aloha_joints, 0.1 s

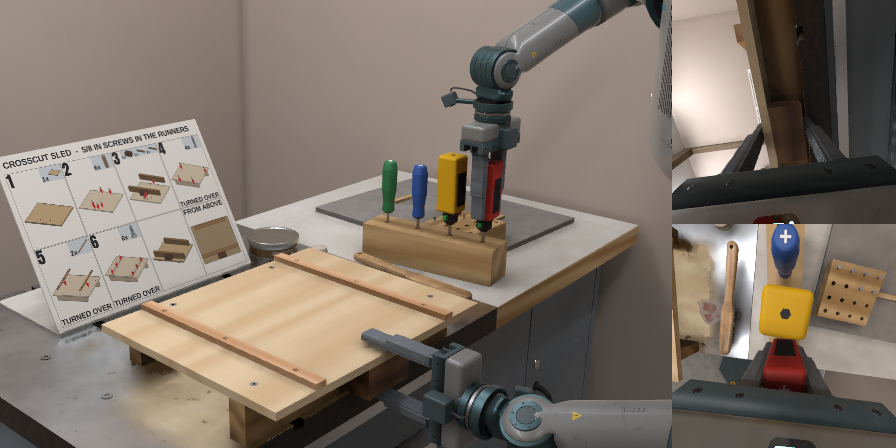R joints 49 92 -81 130 -111 65 73, 326 -488 134, 0 0 -100, -50 -87 0, 44. L joints -23 -7 -12 98 -70 24 146, 464 -29 43, 85 -53 0, 0 0 -100, 70. Torso joints 909. Base. Camera 310 1064 624, 18 -93 -32, -98 -19 1
[-0.409, -0.128, -0.214, 1.714, -1.223, 0.423, 2.546, 0.54, 0.854, 1.609, -1.422, 2.275, -1.943, 1.129, 1.274, 0.34, 0.909, 0.000, 0.000, 0.000]

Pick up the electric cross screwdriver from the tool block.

[-0.409, -0.128, -0.214, 1.714, -1.223, 0.423, 2.546, 0.54, 0.854, 1.610, -1.422, 2.276, -1.943, 1.129, 1.274, 0.26, 0.909, 0.000, 0.000, 0.000]
